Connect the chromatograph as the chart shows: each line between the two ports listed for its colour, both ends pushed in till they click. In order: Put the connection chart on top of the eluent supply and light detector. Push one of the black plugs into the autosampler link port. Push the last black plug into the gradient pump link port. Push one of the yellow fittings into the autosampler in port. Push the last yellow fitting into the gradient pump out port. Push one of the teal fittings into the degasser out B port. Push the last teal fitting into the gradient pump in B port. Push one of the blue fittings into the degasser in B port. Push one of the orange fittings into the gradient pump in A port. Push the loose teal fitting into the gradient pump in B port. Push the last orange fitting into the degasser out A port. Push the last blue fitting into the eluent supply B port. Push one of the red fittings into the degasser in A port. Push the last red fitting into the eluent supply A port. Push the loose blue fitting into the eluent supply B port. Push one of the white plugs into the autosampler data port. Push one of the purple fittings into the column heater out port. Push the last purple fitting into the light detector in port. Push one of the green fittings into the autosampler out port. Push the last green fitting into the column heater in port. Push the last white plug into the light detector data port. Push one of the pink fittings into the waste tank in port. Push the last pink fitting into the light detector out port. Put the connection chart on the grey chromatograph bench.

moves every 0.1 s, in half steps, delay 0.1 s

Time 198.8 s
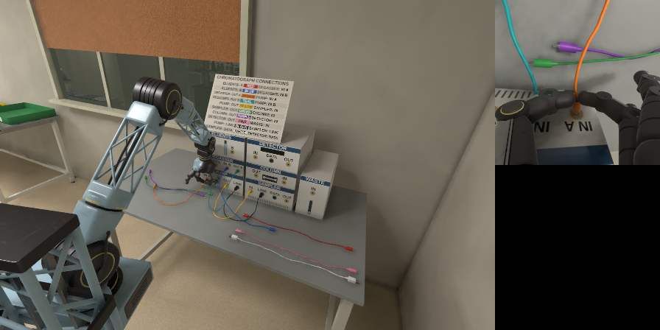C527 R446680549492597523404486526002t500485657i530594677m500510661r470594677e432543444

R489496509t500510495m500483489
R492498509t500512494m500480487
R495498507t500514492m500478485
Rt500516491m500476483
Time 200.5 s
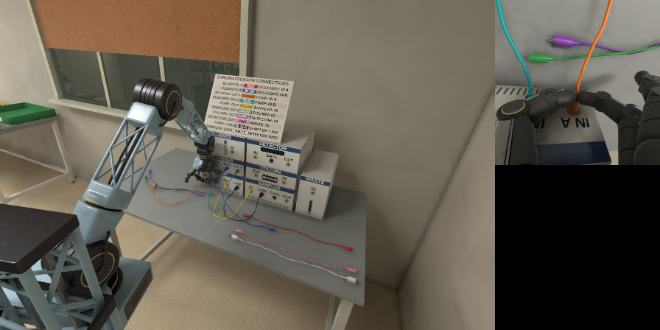C527 R445680551492597522405486527002t500485659i530595676m500510662r470595676e432544445

R501498507499498493500t500515493i500501500m500476485r500501499
R500498503497498484500t500492513i500511494m500502510r500512494
R498498501496500480500t500451523i500520489m500553522r500517491
R500498503496500480500t500425515i500518489m500576515r500522487
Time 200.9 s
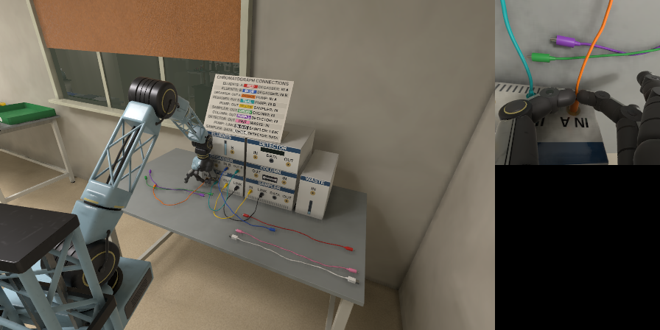C527 R445679551500598521404494527023t500474672i530605671m500521675r470605671e425543446

R501494502494500481500t500434504i500516489m500567503r500516489
R509482498495500483500t500447491i500513490m500538494r500512490
R516472491500500484500t500457486m500515496r500507494
R520460483503500482500t500457482
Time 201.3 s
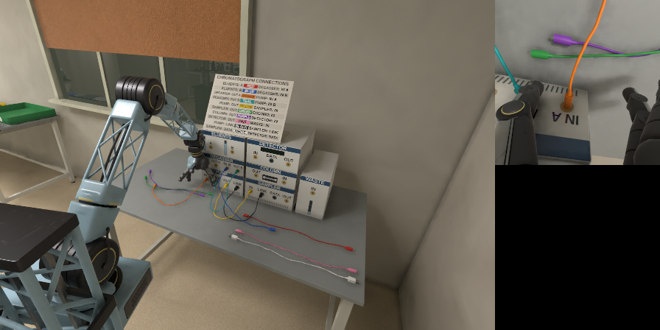C527 R442678551510598518404505526136t500430684i530624658m500590679r470622659e416541448

R516450476507500481500t500456479
R516450470510500481500t500454477
R498474473507496486500t500486492
R491496484505496490500t500509505
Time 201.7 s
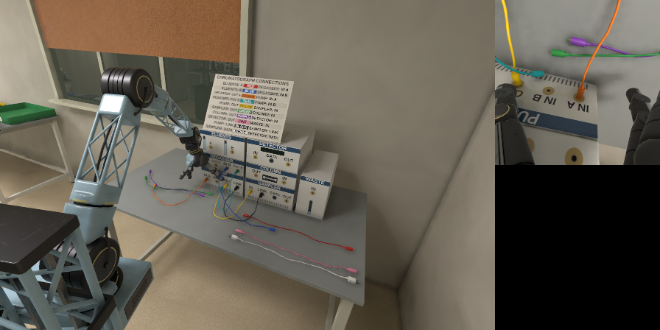C527 R445669546519595524404513527153t500390666i530625657m500591678r470625657e410534440

R498502486504498496500t500516510
R501500483506500498500t500514508
R503500482506500498500
R504500483506500498500
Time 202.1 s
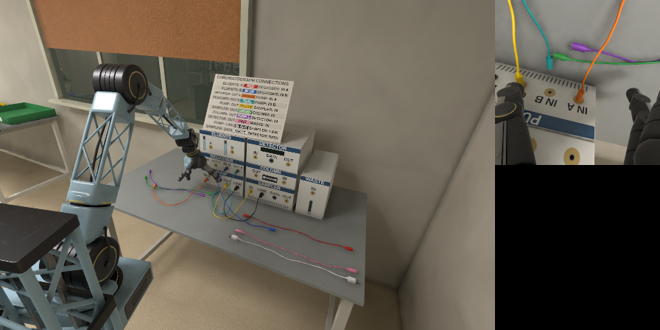C527 R445670543521594528405514526153t500405675i530625657m500591678r470624657e408532437

R505500485506500498500
R504502483506498498500
R502502485506498498500
R504502483506498498500
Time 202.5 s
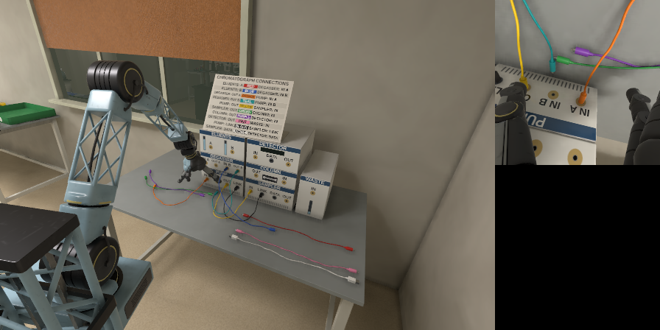C527 R445670540523592532405514526153t500407676i530625657m500591678r470624657e407530434

R505502485506500500500
R507504483504500499500
R509506486504500499500
R506508489504500499500
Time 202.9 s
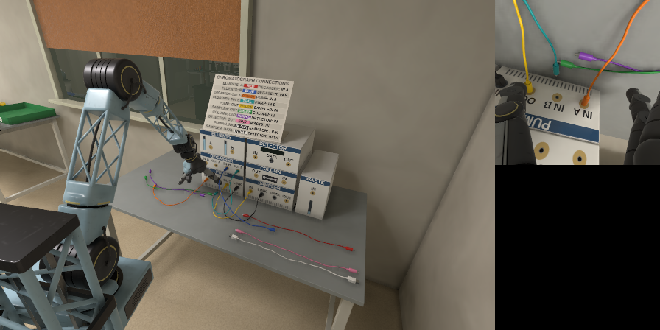C527 R447671537523591536405514526153t500407676i530625657m500591678r470624657e406529433

R508510491
R508510493502498499500
R509512495
R510512496
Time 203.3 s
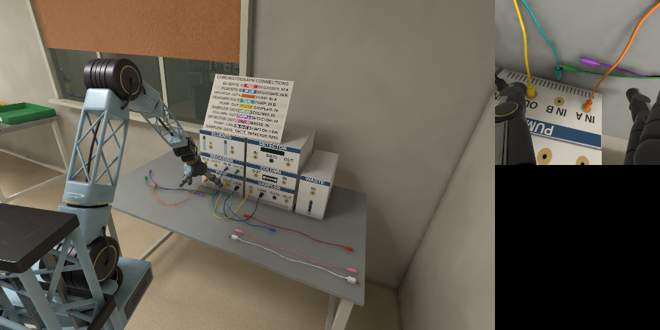C527 R448673535523590537404514526153t500407676i530625657m500591678r470624657e407529433

R510514499
R507514499
R504508499
hold
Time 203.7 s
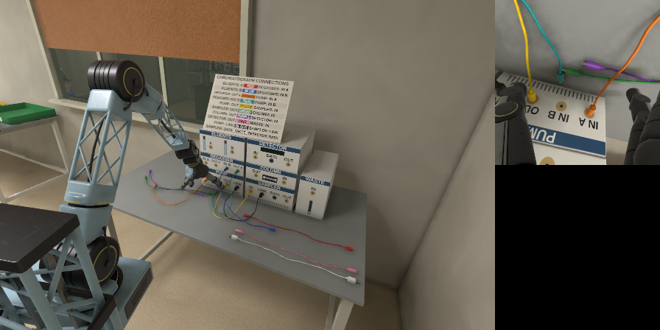C527 R450676535523590537404514526153t500407676i530625657m500591678r470624657e408530434

hold
hold
R498506510
R496514517
R499518517
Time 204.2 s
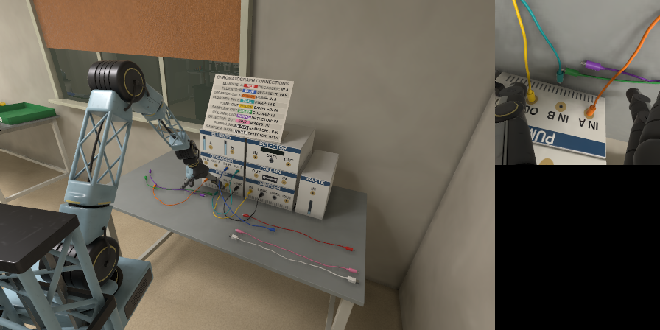C527 R450677537523590537404514526153t500407676i530625657m500591678r470624657e408531436

R503514513
R505510512
R504506510
R505502509
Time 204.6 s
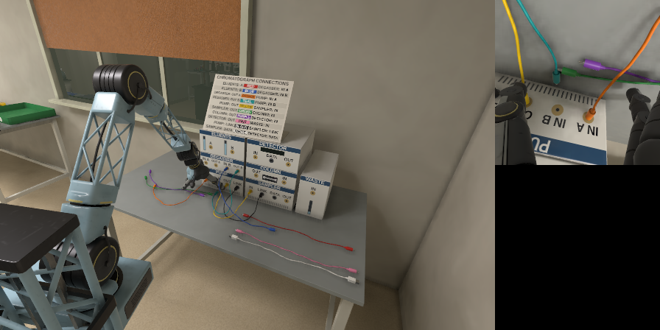C527 R450680539524590537405514526153t500407676i530625657m500591678r470624657e408533439

R505500509
R505502509
R502500509t500501500
R502500509
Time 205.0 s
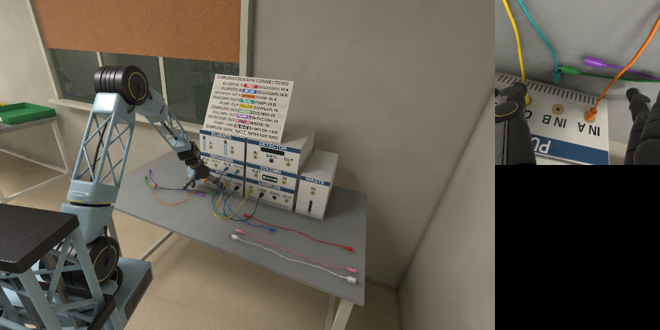C527 R451680540524590537405514527153t500407676i530625657m500591678r470624657e408534440

R504502507
hold
R502502506501496502500t500501501
hold
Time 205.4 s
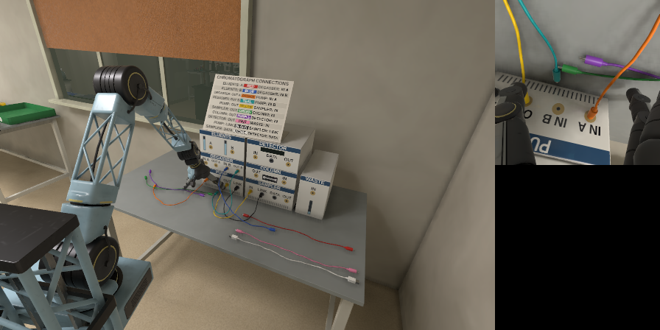C527 R451680541525590537405514528153t500407675i530625657m500591678r470624657e407534441

hold
hold
R504500507
R505500509
R505500512
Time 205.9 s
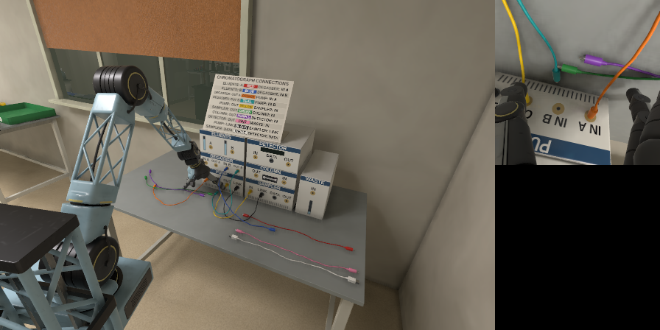C527 R451679541525590537405514529153t500407676i530625657m500591678r470624657e407534441

R505502512
hold
R502506506
hold
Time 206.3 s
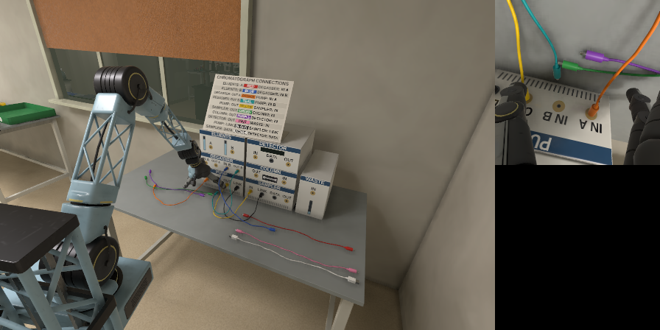C527 R452679542525590537405515528153t500407676i530625657m500591678r470624657e408535441

R503504503
Rt500502501
hold
hold
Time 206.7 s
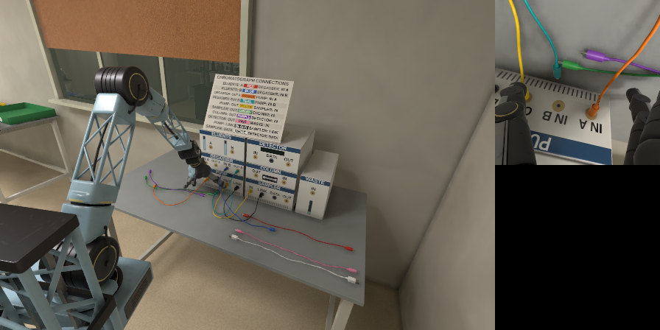C527 R452679542525590537405515528153t500406676i530625657m500591678r470624657e408535441

R501496502t500503501
R501488502
R500482500
R500482497
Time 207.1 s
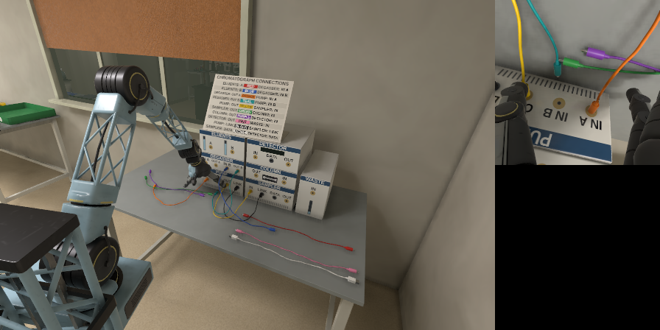C527 R452677543524590537405514527153t500409677i530625657m500591678r470624657e409533439

Rt500499499
R500496497t500498499
hold
hold
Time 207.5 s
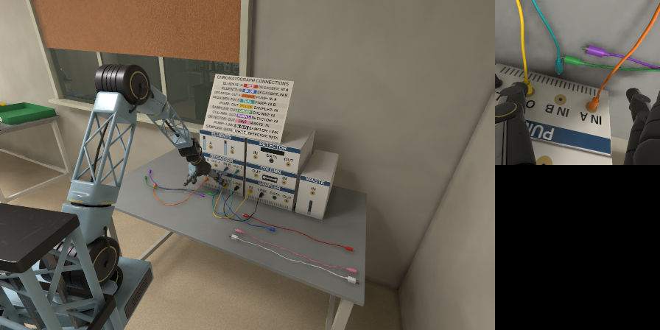C527 R452675542523590537405514526153t500408676i530625657m500591678r470624657e410533438

hold
R497498503501500504500t500502500m500498500e506500498
R493494504501502510500t500506500m500494500
R491492505501504513500t500508500m500492500
R493492504501502513500t500510500m500491500
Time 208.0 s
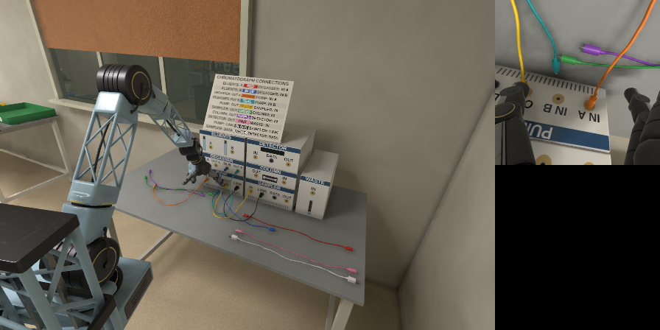C527 R450674543519591537404508528148t500414676i530625657m500584678r470624657e413532437

R491494505501502513500t500510500m500490500
R493492504501502513500t500509500m500490500
R491494505502502514500t500507500m500490500
R490494504502502514500t500506500m500490500
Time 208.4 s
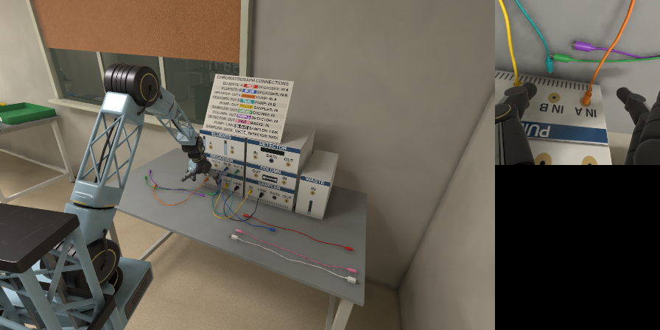C527 R448673544511592538404500529124t500424677i530625657m500572678r470624657e420532434

R490494504501504513500t500506500m500489500
R487494506501504513500t500507499m500489500
R484496509502504511500t500507499m500489500
R487498509504504510500t500508500m500489500
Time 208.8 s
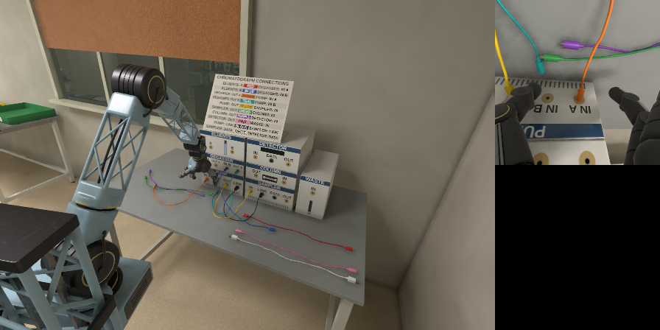C527 R446672545504592538406491532103t500432676i530625657m500558678r470624657e425533433

R484500509502504509500t500508500m500489500
R485502508501504507500t500509500m500489495
Rt500509500m500488490
R497502500t500509500m500489486
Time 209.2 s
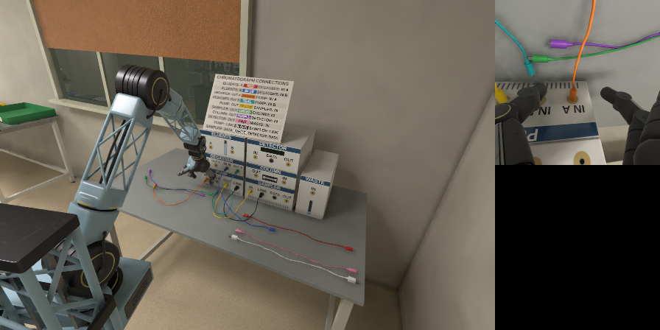C527 R443672547501592539407486535079t500441676i530625657m500543673r470624657e426533433

R499502498t500509500m500490487
R499504498t500509498m500491492
R500504500t500510492m500490496
Rt500511488m500491499
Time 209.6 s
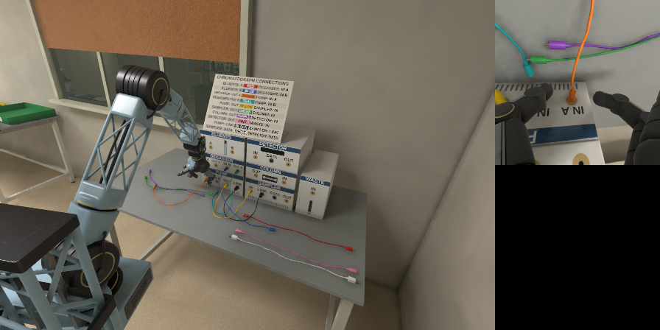C527 R443673546501592539407486534055t500453674i530625657m500530661r470624657e426533434

R500502500t500510484m500490499
R500504500t500510488m500495500
R500504500t500509493m500495500
Rt500507498
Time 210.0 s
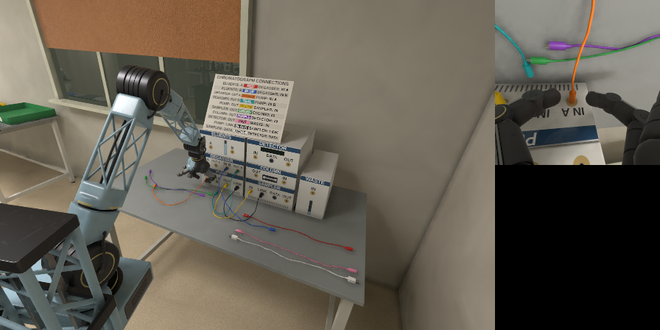C527 R443674547501592539407486534032t500466657i530625657m500522660r470624657e427534434

R500502500t500506500
R500504500t500505501
Rt500506501
hold
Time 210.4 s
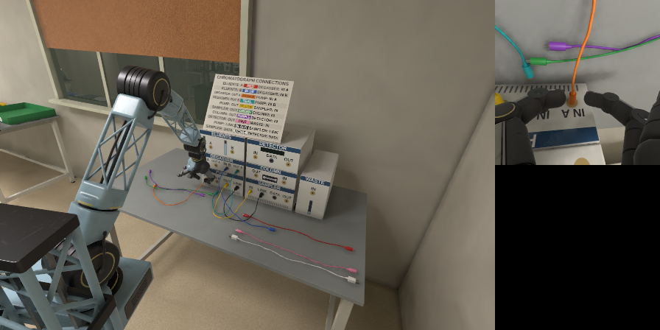C527 R443674547501592539407486534023t500473658i530625657m500519660r470624657e427534434

Rt500505500
Rt500501499i500499500m500498499
R501502502t500501500m500500501
R506512513m500499500
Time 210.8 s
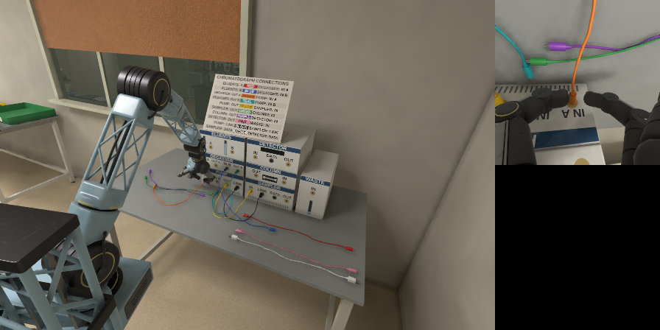C527 R443674547501592539407486534019t500476658i530623658m500519660r470624657e427534434

R513524524t500504498i500498502m500494497r500498502
R513530524t500502500i500501500m500501500r500500499
R508526515503502500500
R502514506i500501499r500502498
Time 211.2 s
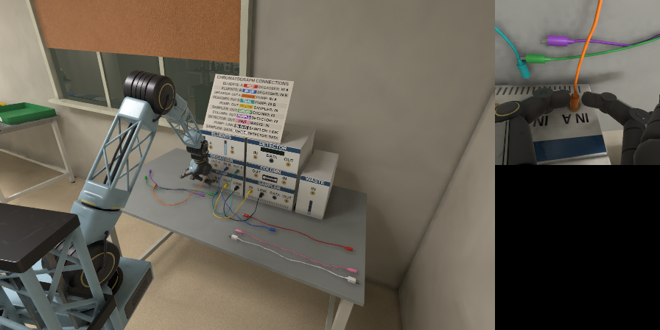C527 R445680551501592540407486535017t500478657i530625657m500518660r470621660e429538439

R501504502502500499500r500505496
hold
Ri500504497r500503497
Rt500502500i500503497m500498500
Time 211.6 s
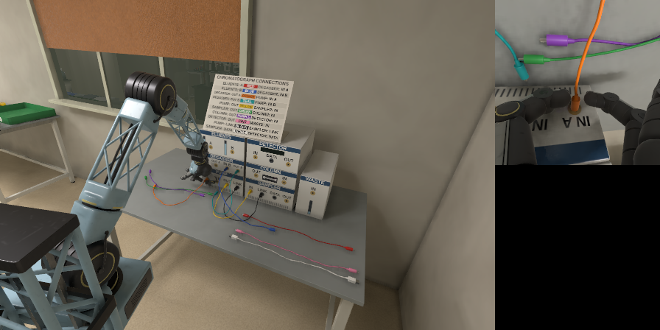C527 R445680551501592540407486535018t500478658i530622659m500520660r470625657e429539440

Rt500505500m500495500
Rt500505500i500501499m500495500
Rt500504500m500495500
Rt500504500m500495500
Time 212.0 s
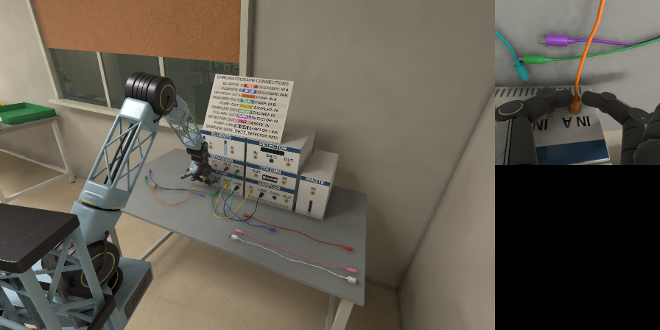C527 R445680551501592540407486535009t500483658i530625657m500515660r470625656e429539440

Rm500495500
Rt500501500m500495500
Rm500498500
Rt500505496i500497503m500491494r500496503
Rt500511493i500493506m500482488r500493506
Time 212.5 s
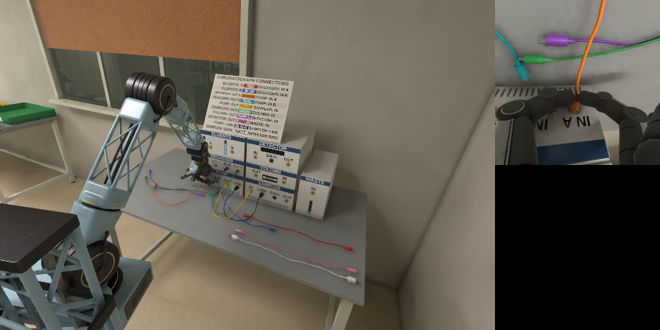C527 R445680551501592540407486535004t500484658i530625657m500511661r470625657e429539440

Rt500516490i500493506m500476482r500493506
R501500504t500517490i500492506m500475482r500492506
R504500507i500492506m500474482r500492506
R505498512i500492506r500492506
